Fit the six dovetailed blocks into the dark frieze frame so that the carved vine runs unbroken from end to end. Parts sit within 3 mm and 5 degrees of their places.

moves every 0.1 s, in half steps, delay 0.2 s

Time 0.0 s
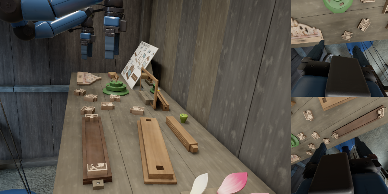C518 R472532458500600500498500400094e402497427 L421555572500600500498500400094e362521523

hold
B502499500
B506496501
B511492502
B517488502
B522485502
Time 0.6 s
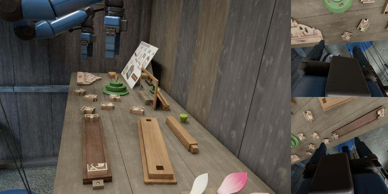C518 R473532458500600500498500400094e403497426 L421555572501600500498500400094e363521522

B527482503
R504502496 B530479504
B532478504
B532478504
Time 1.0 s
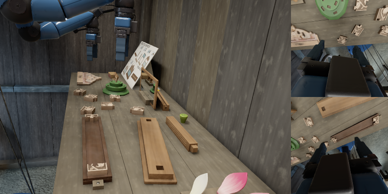C518 R483532451500600500499500400094e412497421 L431555565500600500499500400094e372521516

B532478504
B532478504
B530479503
B526482503
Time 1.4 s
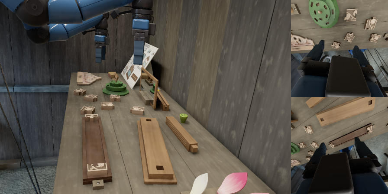C518 R497532443500600500500500400094e426497411 L444555556500600500500500400094e385521507

B522484503
B518487502
B514491501
B508495501
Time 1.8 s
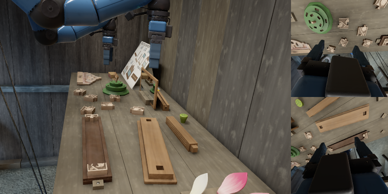C518 R509533436500600500501500400094e438497404 L455555549500600500501500400094e396521499

hold
hold
hold
hold
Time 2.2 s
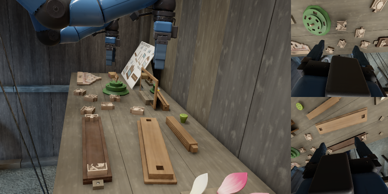C518 R512533435500600500501500400094e443497401 L457555547500600500501500400094e400521496

hold
hold
hold
hold
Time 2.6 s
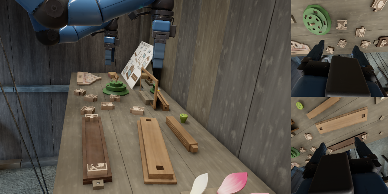C518 R511532435500600500501500400094e442497402 L456555547500600500501500400094e400521496

hold
hold
R491498485500500496500 L500508500500488500474
R484496465501502492500 L504518498500474500500
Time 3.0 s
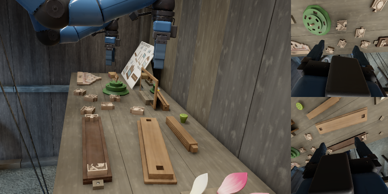C518 R511532435500600500501500400094e443497401 L457555547500600500501500400094e400521496

R476498438501504482500 L508532497500454500500
R465496418500506474500 L510544495500436500500
R454492405500508474500 L510554495502424500500
R450486401498508474500 L510558497502418500500
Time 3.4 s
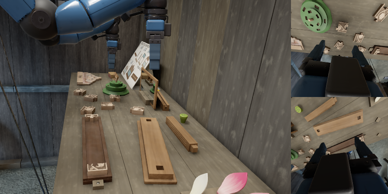C518 R508532425510599501499501400094e437504397 L458561547500600500528500404083e400521496

R452488399496506476500 L510560497500416498500
R452490399495506480500 L512558497500416498500
R452492399495508482500 L514560497500416500500
R454492399495508482500 L514560497500416500500
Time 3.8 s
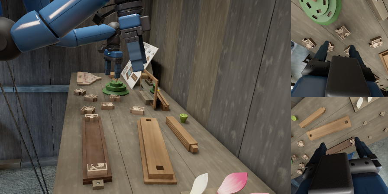C518 R497529404529596499494500400094e419516385 L460574546500600500578500438068e400521495

R452490399497506484500 L512556497502420498500
R452490401497506482500 L512550497502428498500
R452490401497508480500 L508536499500444500500
R452490403497508480500 L504524498500462500500
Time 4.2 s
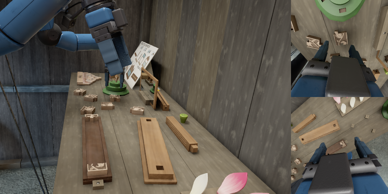C518 R487527382541591495489500401094e402522376 L464587546500600500600500494068e401521495

R459490417497506482500 L502514498500478498500
R470492436497504486500 L502508500500488498500
R482496461497502492500 L502504500500494500500
R491498481498502496500 L502502500500496500500
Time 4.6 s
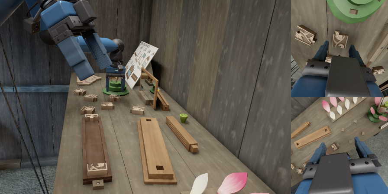C518 R478525362554584492485500401094e384524373 L465592545500600500598500520068e403520496

R498500494
hold
hold
hold
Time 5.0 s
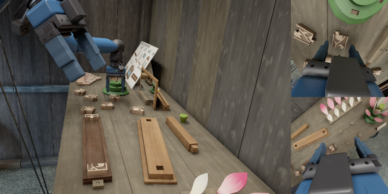C518 R476525358556582491484500401094e379523374 L465592545500600500597500523068e403520496

L500512500
L500526500
L500536502
L500540502
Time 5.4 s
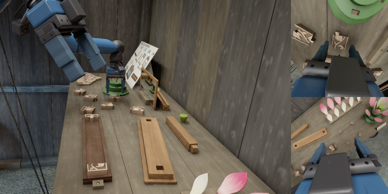C518 R476525358556582491484500401094e379523374 L465594545500600500597500523068e403520496

L500528500
L500514500500500500460
L500504500500500500460
L500500500500500500460
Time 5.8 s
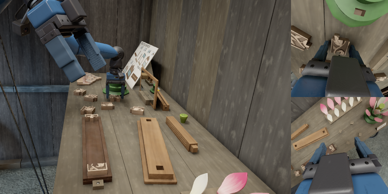C518 R476525358556582491484500401094e379523374 L465601545500600500597500523068e404520498

hold
hold
L500500500500500500460
L500498500500500500490
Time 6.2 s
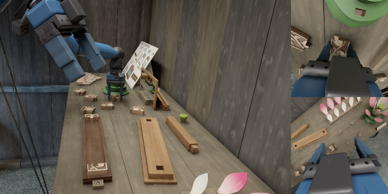C518 R476525358556582491484500401094e379523374 L465602545500600500597500523051e405519498

L500486500500500500490
L498472498500500500490
L498452494500506500500
L497440484500516500500
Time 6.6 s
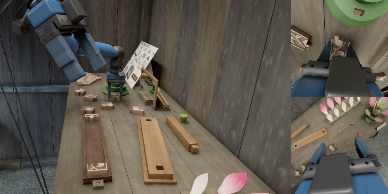C518 R476525358556582491484500401094e379523374 L465600546500600500597500523051e405519498

L494446462500540500500
L490460439500564500500
L489478423500578502500
L489494417500586502500
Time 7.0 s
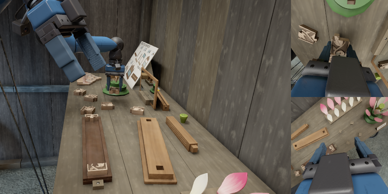C518 R476525358556582491484500401094e379523374 L464588540501600500600499501051e400521494

L489500417500588500500
L487500419498586500500
L487500419498586500500
L489500417498588500500
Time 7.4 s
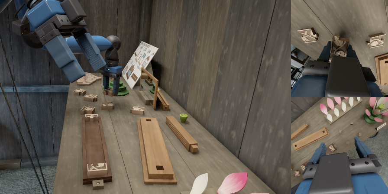C518 R476525358556582491484500401094e379523374 L462587522500600501580500441051e392523486

L489500419500588500500
L489500419500586500500
L489500417498586502500
L489500417498588502500
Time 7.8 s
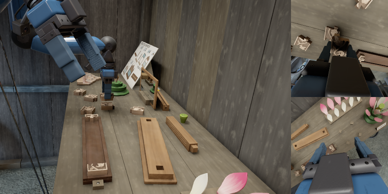C518 R476525358556582491484500401094e379523374 L459587504500600501526501404051e383524481

L489500419500586500500
L489500419500586500500
L487500419498586500500
L489500419498586500500
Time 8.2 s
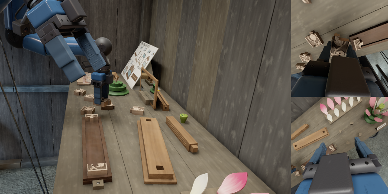C518 R476525358556582491484500401094e379523374 L457587485500600501462501408051e378523481

L489502421498584500500
L491504425498578502500
L494510443500558502500
L496516464500538500500
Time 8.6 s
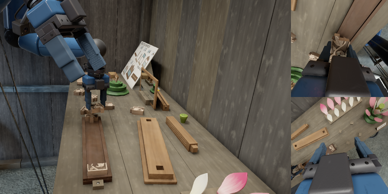C518 R476525358556582491484500401094e379523374 L455587468500600500414500449051e376523482

L497518482498520500500
L498514494
L500510500
hold
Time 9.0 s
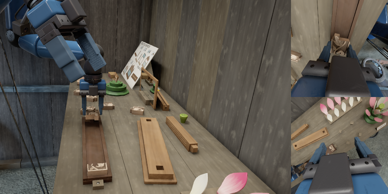C518 R476525358556582491484500401094e379523374 L454591461500600500404500473051e378523483

hold
L500500500
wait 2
L500500500
hold
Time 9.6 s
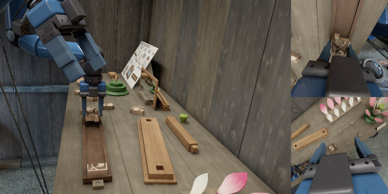C518 R476525358556582491484500401094e379523374 L454592461500600500404500473051e378523483

L500500500
L498508500
L496516500
L496522500
L498524500
L500522500
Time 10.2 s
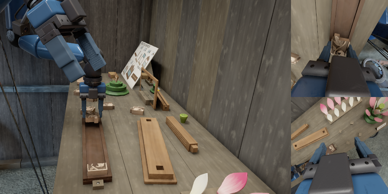C518 R476525358556582491484500401094e379523374 L454594461500600500404500473051e378523483

L500518500
L500510500
L500502500
hold
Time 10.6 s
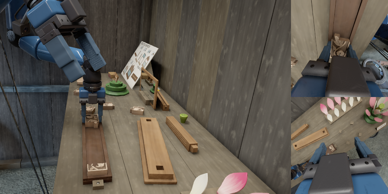C518 R476525358556582491484500401094e379523374 L454599461500600500404500473051e379523483

hold
L500502500500500500517
hold
hold
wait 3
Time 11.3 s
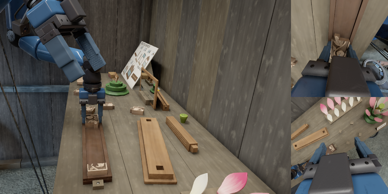C518 R476525358556582491484500401094e379523374 L454599461500600500404500473056e379523483

L498490500
L498474500
L501458512500492500500
L504446530500476500500
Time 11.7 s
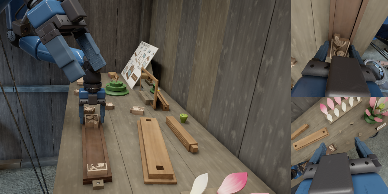C518 R476525358556582491484500401094e379523374 L454598461500600500404500473068e378523483

L506452557500454500500
L511474587500430500500
L511490605500416500500
L513498611500410500500
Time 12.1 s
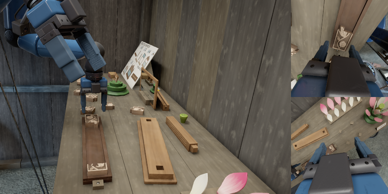C518 R476525358556582491484500401094e379523374 L454588467500600500411500455068e376523483

L513500613502408500500
L513500611502410502500
L513502607502414500500
L512506597502422500500
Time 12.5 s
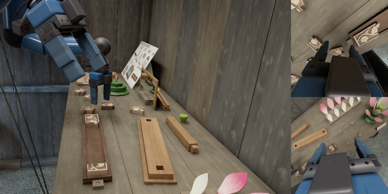C518 R476525358556582491484500401094e379523374 L457587491500600499457500410068e377523480

L509512575502440500500
L507522549502460500500
L504524524502480500500
L501518508
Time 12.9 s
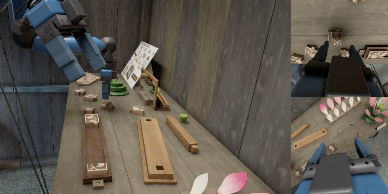C518 R476525358556582491484500401094e379523374 L459588511500600499513499401068e385523482

L500510502
L500506500500500500500
hold
hold
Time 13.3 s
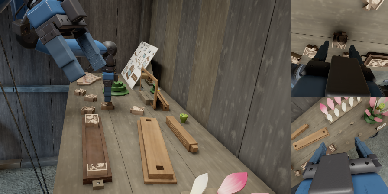C518 R476525358556582491484500401094e379523374 L459592515500600500521500402068e387523483

hold
L498512500
L498526498
L498536498
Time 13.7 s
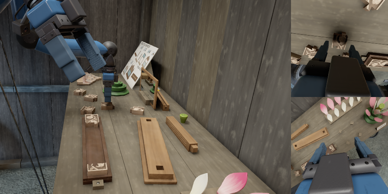C518 R476525358556582491484500401094e379523374 L460593515500600500522500402068e387523483

L500538500
L500528500
L500514500500500500460
L500504500500500500460
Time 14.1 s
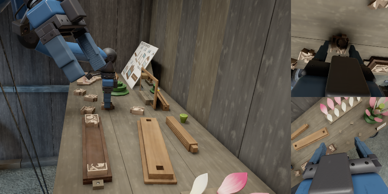C518 R476525358556582491484500401094e379523374 L459601515500600500522500402068e388523483

L500500500500500500460
hold
L500500500500500500460
L500500500500500500490
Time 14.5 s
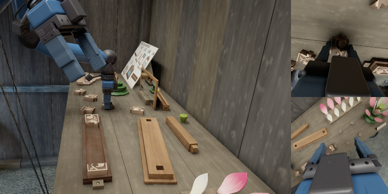C518 R476525358556582491484500401094e379523374 L459602514500600500522500402051e388523483

L500496500500500498490
L500484500500500498490
L500470498500502500500
L499448488500508502500
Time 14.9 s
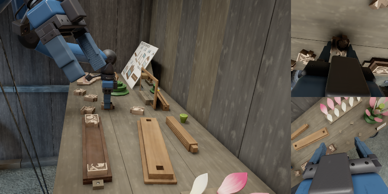C518 R476525358556582491484500401094e379523374 L459601514500600500522500402051e388523483

L498434472500518500500
L496446440500538500500
L496466410500558500500
L495486391500570502500
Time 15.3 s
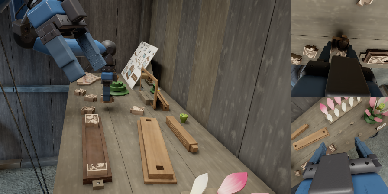C518 R476525358556582491484500401094e379523374 L459590510501600500511500401051e385523482

L495496383498576502500
L496500381498578500500
L496500379498578500500
L496502379498578500500
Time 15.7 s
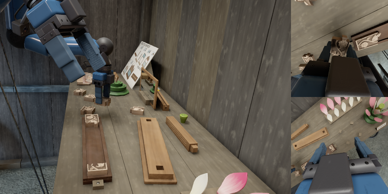C518 R476525358556582491484500401094e379523374 L459587486500600501459501409051e379523481

L496502381498576500500
L495504391498570500500
L496506406498562502500
L498512430500544502500
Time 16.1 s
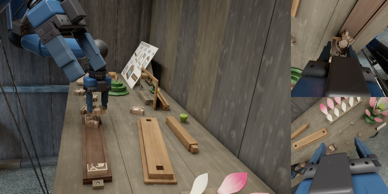C518 R476525358556582491484500401094e379523374 L458587461500600501416501445051e380523482

L499518456500528500500
L499518478498514500500
L498514494
L500508500
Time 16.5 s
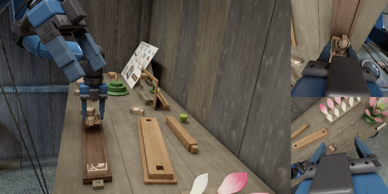C518 R476525358556582491484500401094e379523374 L457590448500600501404500472051e385524481

L500504500
L500502500
hold
L500500500
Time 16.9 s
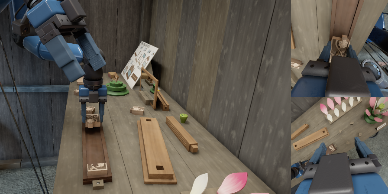C518 R476525358556582491484500401094e379523374 L457592447500600500404500472051e385523480

hold
hold
L500508502
L500516502
L500522502
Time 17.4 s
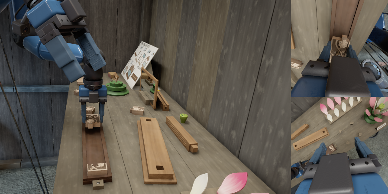C518 R476525358556582491484500401094e379523374 L457592447500600500404500472051e385523480

L500524500
L500522500
L500518500
L498510500
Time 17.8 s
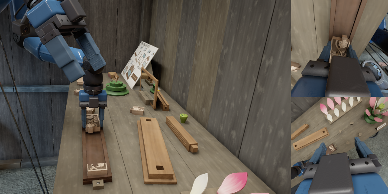C518 R476525358556582491484500401094e379523374 L457597448500600500404500472051e386523480

hold
hold
hold
L500502500500500500517
hold
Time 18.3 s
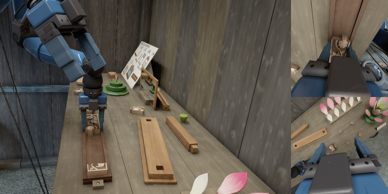C518 R476525358556582491484500401094e379523374 L457599448500600500404500472051e386523480

hold
hold
hold
hold
L500490500
